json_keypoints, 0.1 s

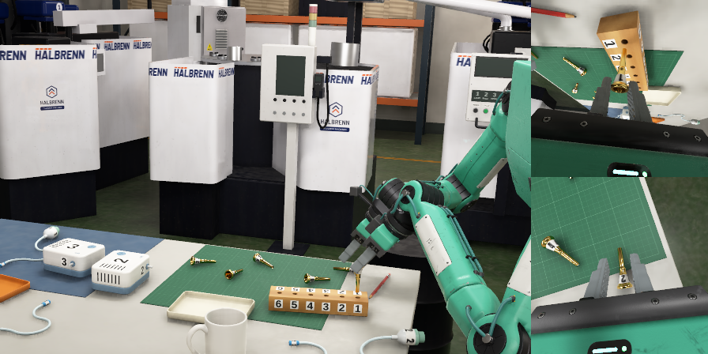R 494 -222 47, 54 -17 -82, -31 -95 -1, 30. L 469 21 115, 55 -24 -80, 39 92 -1, 23. Base. Camera 528 1440 647, 11 -97 -24, -99 -12 3
{"right": {"points": [428.5, -201.7, 145.8, 501.4, -198.5, 47.4, 486.0, -245.6, 47.0]}, "left": {"points": [402.8, 50.2, 211.1, 477.3, 41.2, 115.0, 460.6, 1.3, 115.5]}, "base": [0.0, 0.0, 0.000]}

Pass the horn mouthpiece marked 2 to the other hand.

{"right": {"points": [429.4, -202.2, 142.9, 502.4, -199.0, 44.5, 486.9, -246.1, 44.0]}, "left": {"points": [401.9, 50.3, 207.3, 472.0, 30.6, 111.3, 464.2, 12.1, 111.6]}, "base": [0.1, -0.2, 0.000]}
